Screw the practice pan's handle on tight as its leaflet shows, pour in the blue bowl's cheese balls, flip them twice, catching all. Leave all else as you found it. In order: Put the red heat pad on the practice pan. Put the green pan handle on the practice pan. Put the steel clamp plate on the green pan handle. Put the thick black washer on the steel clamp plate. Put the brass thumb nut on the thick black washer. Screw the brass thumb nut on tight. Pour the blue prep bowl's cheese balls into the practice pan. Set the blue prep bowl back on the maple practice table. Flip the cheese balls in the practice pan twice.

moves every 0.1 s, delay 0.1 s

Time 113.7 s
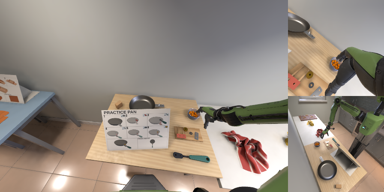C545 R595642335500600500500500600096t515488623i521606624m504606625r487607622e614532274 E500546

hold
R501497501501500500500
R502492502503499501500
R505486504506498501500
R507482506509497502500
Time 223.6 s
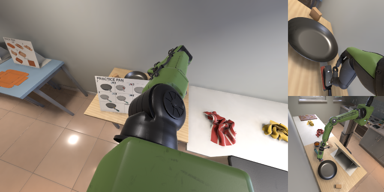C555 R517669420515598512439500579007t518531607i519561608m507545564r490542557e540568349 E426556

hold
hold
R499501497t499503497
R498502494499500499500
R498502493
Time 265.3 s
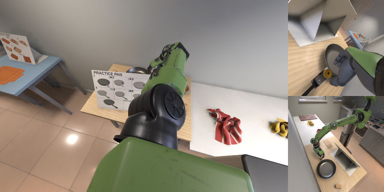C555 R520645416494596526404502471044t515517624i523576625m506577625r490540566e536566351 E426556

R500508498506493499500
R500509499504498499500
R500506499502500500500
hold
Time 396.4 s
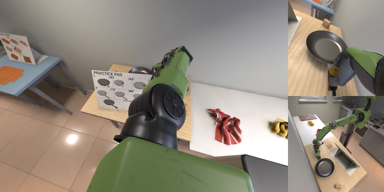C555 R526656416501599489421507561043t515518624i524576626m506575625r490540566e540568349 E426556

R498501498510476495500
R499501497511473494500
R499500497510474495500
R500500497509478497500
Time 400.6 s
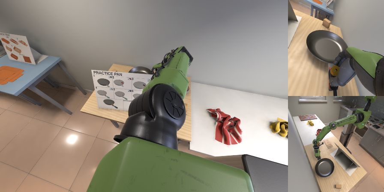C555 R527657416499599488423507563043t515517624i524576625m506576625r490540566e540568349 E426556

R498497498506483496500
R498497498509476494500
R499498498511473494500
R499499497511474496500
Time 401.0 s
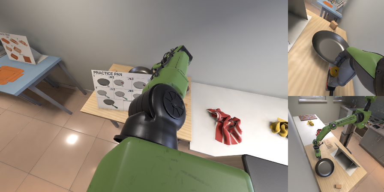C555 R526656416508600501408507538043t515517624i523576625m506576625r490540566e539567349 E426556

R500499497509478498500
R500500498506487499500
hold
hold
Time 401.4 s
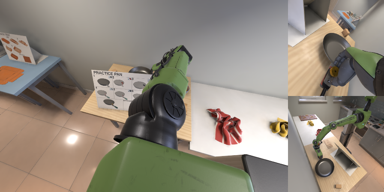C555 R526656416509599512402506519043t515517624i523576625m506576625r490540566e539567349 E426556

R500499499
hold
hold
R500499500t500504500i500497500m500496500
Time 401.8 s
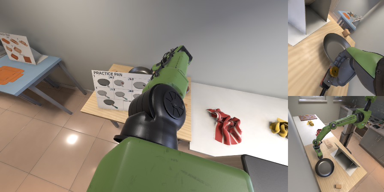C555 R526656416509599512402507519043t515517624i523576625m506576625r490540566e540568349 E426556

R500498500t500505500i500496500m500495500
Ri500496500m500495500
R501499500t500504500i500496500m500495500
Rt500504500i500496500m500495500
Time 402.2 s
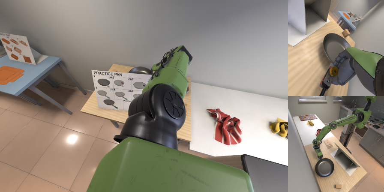C555 R526656416509599512402507519033t515522624i523571625m506570625r490540566e540568349 E426556

Rt500504500i500496500m500495500
R500500500498504500500t500504500i500496500m500495500
R500500501496508500500t500499500i500496500m500499500
R500499501494513501500t500501500i500501500
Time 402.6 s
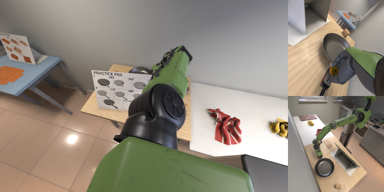C555 R527656416509599510403507522027t515525625i523567625m506566626r490540566e539567349 E426556

R500500501493515502500t501510498i500497499m500495498r500500499
R501500502493517503500t502520495i499493498m499490496r500500497
R500500502494517503500i499492498
R500500501494517503500t503519495i499492498m499490497r500500497
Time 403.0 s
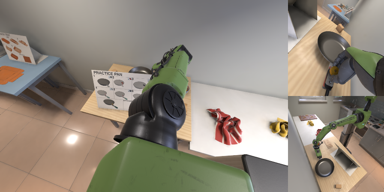C555 R527655416506600497411507545024t514526624i524566625m506565625r490540564e539567349 E426556

R500500501494516504500t504521494i499491498m500489496r500500497
R500500501495515504500t505524492i498490497
R501500501496513503500t506526491i498489497m500487495r500500497
R500500500497508502500r500501497
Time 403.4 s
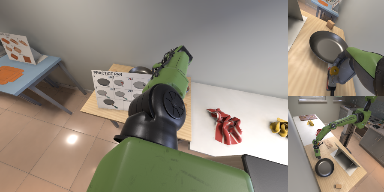C555 R527656416500599489422507562024t513527624i524566625m507565625r490540560e540568349 E426556

hold
hold
Rr500501498
Rt505519495i499492498m499490497
Rt502507499i500497499m500497499r500500499
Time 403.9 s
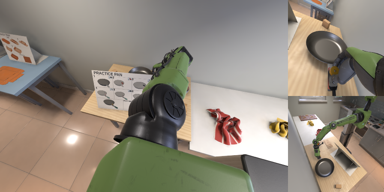C555 R527656416498599487423507564024t513527624i524566625m507565625r490542557e540568349 E426556

Rt500499500i500501500m500501500r500499501
Rt500498500i500502500m500502500
Rt500497500i500504500m500503500
Rt500497500i500505500m500504500
Rt501493500i500507500m500508500r500500504
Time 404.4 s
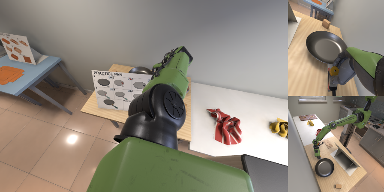C555 R526656416498599487424507564031t513522624i524570625m506569625r490541558e540568349 E426556

Rt502495500i500506500m500507500r500499506
Rr500499506
Rr500500504
Rr500500503
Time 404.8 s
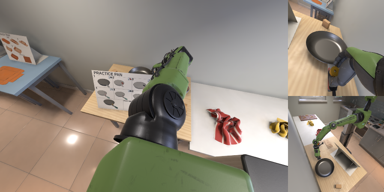C555 R526656416499599487424507564043t514518624i524575625m507575625r490540565e540568349 E426556

hold
R500500500501498500500r500500501
R500501499503491498500
R499501498507484495500
R498501498510476494500
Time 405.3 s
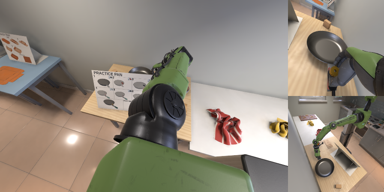C555 R527656416501600490419507558043t514517624i524575625m507575625r490540566e540567349 E426556

R498501497511472494500
R499502496510474496500
R499500497509478497500
R500500498506487498500
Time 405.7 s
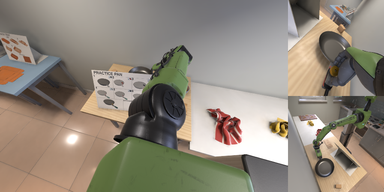C555 R526656416509599508404507526043t515517624i524575625m507575625r490540566e540567349 E426556

R500499499502495499500
hold
hold
hold
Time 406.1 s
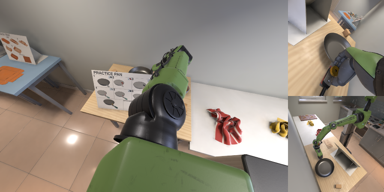C555 R526656416509599512402507518043t515517624i524575625m507575625r490540566e540567349 E426556

hold
R500501499t500505500i500496500m500495500
R499501499
R499501499t500501500i500496500m500495500
Ri500496500m500495500
Ri500496500m500495500
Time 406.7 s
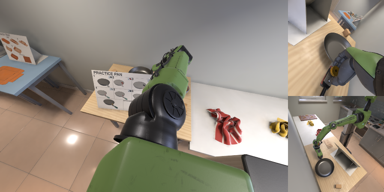C555 R526656416510599512402507519038t514518625i524571625m506570625r490540566e539567349 E426556

R500500500500501500500t501501500i500496500m500495500
R500500500499504501500i500496500m500495500
R500500501497508501500i500496500m500498500
R500500501495513502500i500496501m500500499
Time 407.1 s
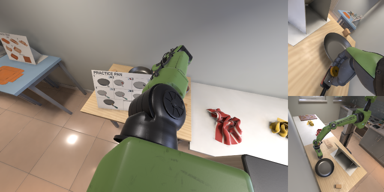C555 R526656416509599509403507524033t514517625i524566625m507565626r490540566e540567349 E426556

R500500501494516502500i500496500m500501499
R501500501493517503500i500495500
R501500501494517503500t501507499i499497499m500498500
R502500502494517503500t502522495i498490497m499490497r500500498
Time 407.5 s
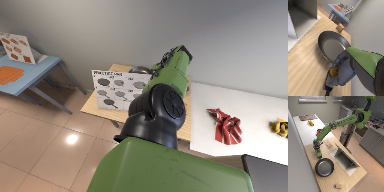C555 R526656416507600499410507542031t514518625i525563626m507566625r490540566e540567349 E426556

R502500501494517504500t504537488i497483493m499483493r500500497
R502500501494515504500t505539484i497480491m499481491
R501500501496512503500t506541482i496478490m499478489r500500497
R501500501498507502500t508542480i495478490m499477488r500500497
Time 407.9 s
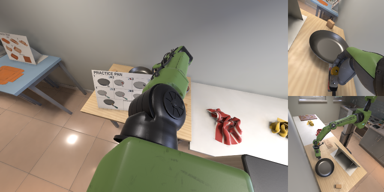C555 R526657416500599489421507561022t513525624i526560625m507565625r490540563e540568349 E426556

hold
Ri494481491r500500497
hold
R500499498m494476488r500501497
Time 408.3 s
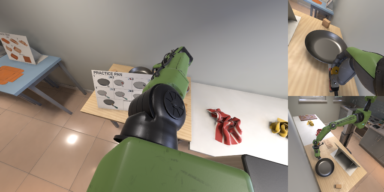C555 R526657416499599488424506564021t515526624i524559624m511565624r490540560e540568348 E426556

hold
Rt504526486i499482493m498488496r500501498
Ri499480492m501495501r500501499
Rt498485507i503506503m502515510r500500504
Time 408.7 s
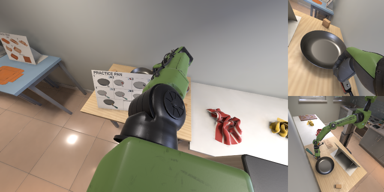C555 R526657416499599488423507564000t517548617i522554624m505543616r490541557e540568348 E426556

Rt498490507i502500502m501509509r500499509
Rt498493506i501499501
Ri501496500
R500498499499500500500t500493500i500507499m500509500
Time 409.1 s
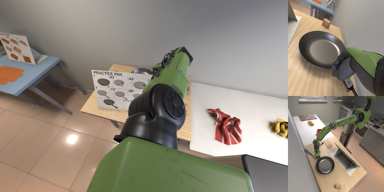C555 R526657416499599488423507564000t515539624i524554626m506552625r490540565e540568349 E426556

R500495499498500500500t500484500i500517500m500518500
R500490500498499500500t500478500i501522500m500523500
R500486502499497500500t500484500i500516500
R502486505501496500500
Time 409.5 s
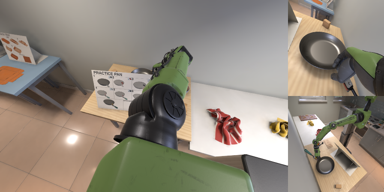C555 R526653416499599486422508562038t515520624i524574625m506574625r490540566e539567349 E426556

R505490511506495498500
R507494516511495496500
R507497517512496496500
R506499514511497496500
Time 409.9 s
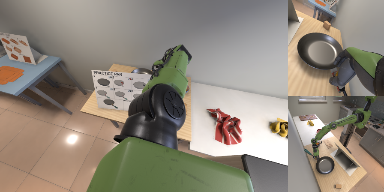C555 R529650422503600496419505558044t515517624i524576625m506576625r490540566e539567350 E426556

R505499511508498497500
R504499508506498497500
hold
hold
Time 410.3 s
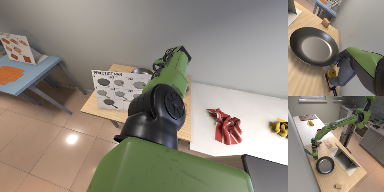C555 R531650426507600507417502556044t515517624i524576625m506576625r490540566e539568349 E426556

hold
hold
R501504499501501500500
R501508499502501500500
R501511499503501499500
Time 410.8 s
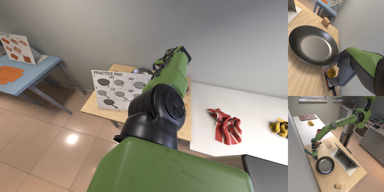C555 R531652426507599509417501556044t515517624i524576625m506576625r490540566e539569349 E426556

R500511499503501499500
R500510499503502499500
R500507499
R500504499
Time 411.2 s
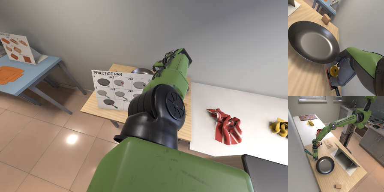C555 R531656426509599511418501558044t515517624i524576625m506576625r490540566e540570348 E426556

R500501500501500500500
R500500500
hold
Rt500505500i500496500m500496500
Rt500506500m500495500
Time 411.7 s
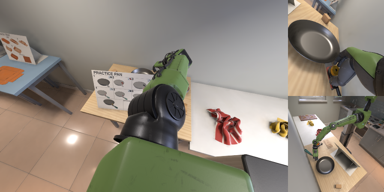C555 R531656426509599512418500558044t515517624i524576625m506576625r490540566e540571348 E426556

Ri500496500
Rt500504500i500496500m500495500
Rt500504500i500496500m500495500
Ri500496500m500495500
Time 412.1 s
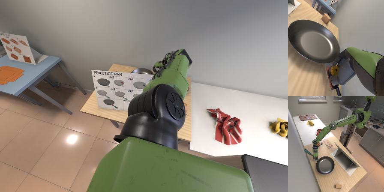C555 R531656426509599512418500558031t515524624i524571625m506570625r490540566e540571348 E426556

Rt500504500i500496500m500495500
Rt500501500i500496500m501500500
Rt500507499i499498500m500497499
Rt502521494i499492498m500491496r500500498
Rt503531488i498486495m499485493r500500497
